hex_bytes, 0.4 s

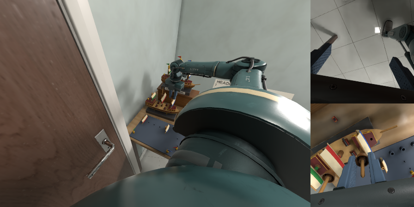R 118 431 559, 0 100 0, 78 0 -62, 22. L -315 546 -375, 0 100 -2, 66 1 75, 110. Base. Head -49 41. Camera 623, 0 66 75, 100 0 0

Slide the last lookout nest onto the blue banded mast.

80080185A800800800A95800800800800800800000800800800800800
